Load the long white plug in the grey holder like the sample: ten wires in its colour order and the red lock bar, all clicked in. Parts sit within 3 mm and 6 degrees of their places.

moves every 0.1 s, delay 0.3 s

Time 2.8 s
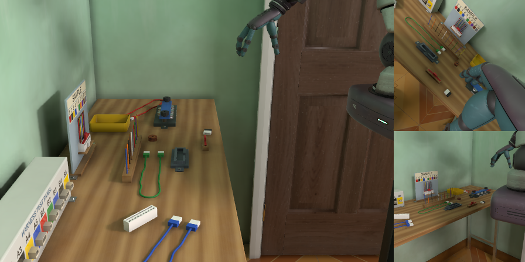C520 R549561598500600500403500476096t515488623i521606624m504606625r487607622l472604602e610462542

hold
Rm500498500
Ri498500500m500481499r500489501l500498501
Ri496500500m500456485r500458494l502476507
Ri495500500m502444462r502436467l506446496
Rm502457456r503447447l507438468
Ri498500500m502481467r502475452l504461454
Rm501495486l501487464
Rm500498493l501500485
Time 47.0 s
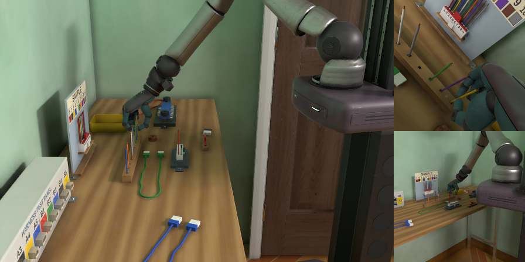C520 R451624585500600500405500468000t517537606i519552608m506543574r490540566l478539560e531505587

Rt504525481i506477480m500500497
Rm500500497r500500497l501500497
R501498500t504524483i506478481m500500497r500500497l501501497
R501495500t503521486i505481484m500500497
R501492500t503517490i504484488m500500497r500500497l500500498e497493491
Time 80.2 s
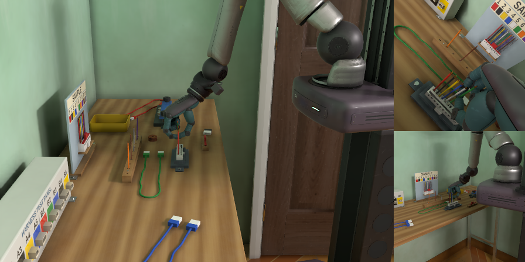C520 R485619554496600492405494468000t518538606i519551608m506545563r490543556l478542551e532485560

R501508500
R501508500
R501509500
hold
hold
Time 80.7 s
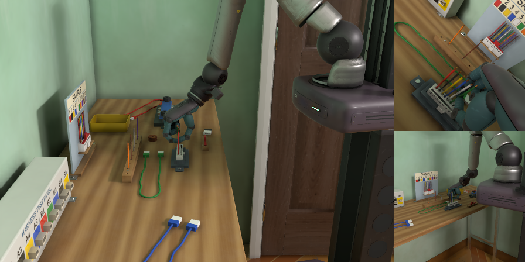C520 R485622554495600492405493468000t518538605i519551607m506545563r490543556l478542551e529487560

Rt504524482i506476479
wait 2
R502504500t502513492i503486491
R502501500t500501500i500499500
Rt500498500i500502500e501500502
R501499500t500499500i500501500
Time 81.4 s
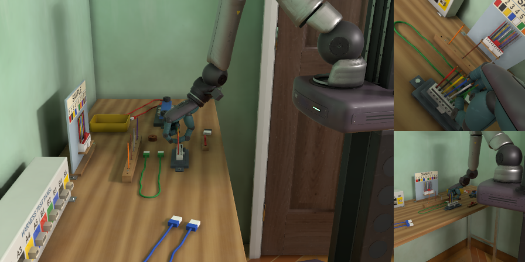C520 R485623554495600492405493468000t518538604i519551607m506545563r490543556l478542551e529488561

R500491503t500498500i500502500
R499481506t500496502i499504500
R499466505t499488501i498515500m500499505r500498504l500498504
R497455501t499491503i498514501m500500506r500499504l500499503
R485456487501500500500t500495501m500500506r500498507l501498506e530470488
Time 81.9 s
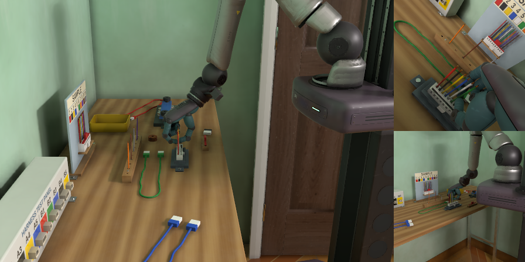C520 R485622554496600492405494468000t518536605i519553607m506545563r490543556l478542551e531486561

R471465473502500499500m500500506
R458480460503500498500m500499505r500500504l500500503
R450491453504500498500r500500502l500500502
R447498450504500498500m500500502r500500502l500500502
R447502450504500498500e476517486
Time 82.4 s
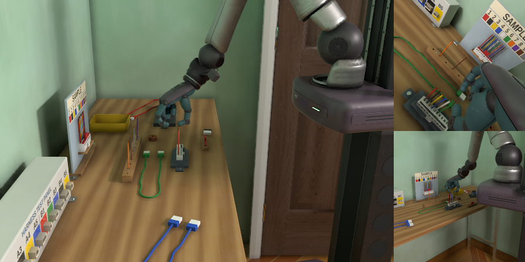C520 R477606549497600494405495468013t518527607i517567608m506544572r490541563l478540557e540477556

R450510453r500500502e472524489
R456520458503500499500l501500501e468529485
R470534471e466532467
R484542484e468532456
R494540495e475528457
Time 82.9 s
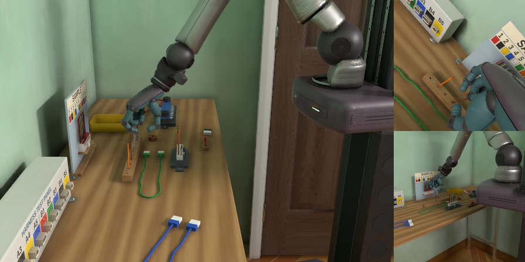C520 R457609530500600499405500468013t518527607i517567608m506544574r490541566l478539559e530484550

R498531500e482523468
R500518501e490514481
Re495508490
hold
hold
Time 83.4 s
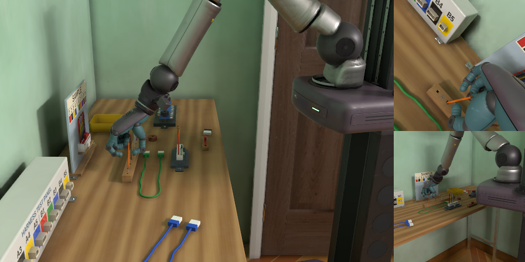C520 R452623526501600500405500468013t518527607i517567608m506544574r490541566l479539560e520494537

R501500501
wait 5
R500501502t500505500i501495500
R500501503
R500501503i501495500
Ri500495500
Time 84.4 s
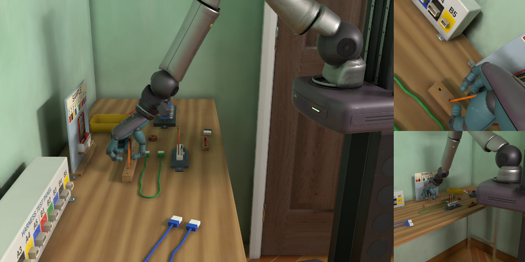C520 R452624526500600500405500468013t518527607i517567608m506544574r490541566l479539560e520495536

R500500501i500495500
Rt499497500i500495500
Ri501495500
R501500500i501495500
Rt500498500i500495500
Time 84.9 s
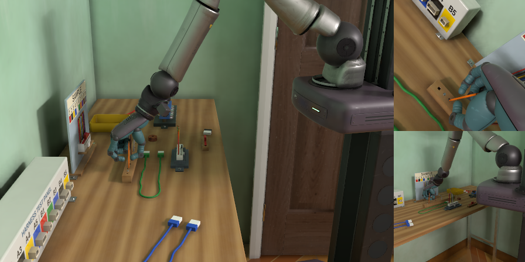C520 R452624527500600500405500468004t518532607i518558608m506544574r490541566l479539560e520496536

Rt501501499i500500499
Rt501509497i501494496m500500499r500500499l500500499
Rt500505500i500497500m499500500r500499500l500499500
Rt500504500
Ri500501502m500500501
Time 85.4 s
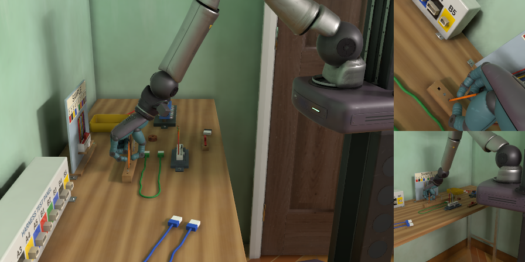C520 R452625526500600500405500468004t517529606i519554608m506544574r490541566l479539560e520496536

Rt501510495i502492494m500500499r500501498l500501499
Rt502514493i503487491m500500497r500500497l501500497
Rt501511494i502490493m500500498r500500498l501500498
Rt500503498i500500498l501500500
Rt500496501i499510501m500500502r500500502l500500502
